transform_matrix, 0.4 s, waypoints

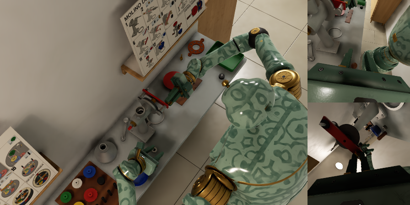R 461 -25 950, -1 100 1, -53 1 -85, 12. L 370 182 934, -1 -79 -61, -100 2 0, 37. Base. Camera -13 539 2315, 34 -34 -88, -79 -61 -7
right matrix: 0.851 -0.526 -0.007 0.461 0.012 0.007 1.000 -0.025 -0.526 -0.851 0.012 0.950; gripper: 0.012
left matrix: -0.011 -1.000 -0.013 0.370 -0.610 0.017 -0.792 0.182 0.793 -0.001 -0.610 0.934; gripper: 0.037
base: 0.000 0.000 0.000

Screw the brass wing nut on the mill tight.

right matrix: 0.793 -0.610 -0.004 0.461 0.007 0.002 1.000 -0.023 -0.610 -0.793 0.006 0.951; gripper: 0.044
left matrix: -0.011 -1.000 -0.013 0.370 -0.610 0.017 -0.793 0.182 0.793 0.000 -0.610 0.934
